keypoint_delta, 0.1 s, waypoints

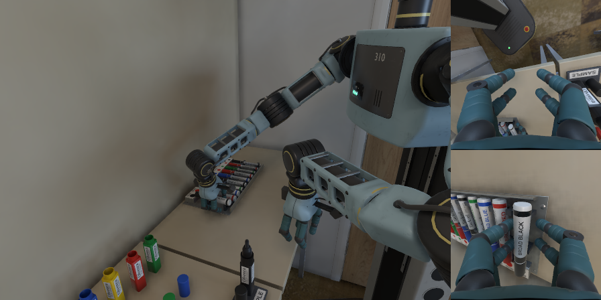R -52 548 802, 16 90 40, -36 44 -83, 30, tips 19 -23 131, 19 23 131, -19 23 131, -19 -23 131. L 166 453 520, 8 99 14, -65 15 -74, 33, tips 19 24 131, 19 -25 131, -19 -25 131, -19 25 131. Base. Camera 576, -2 40 92, 100 4 0

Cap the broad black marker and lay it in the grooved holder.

R500500500498502497502499505t500500500i500501500m500500500r500501500 L499500500499501497505499504t500501500i500499500m500500500r500501500 B500500500
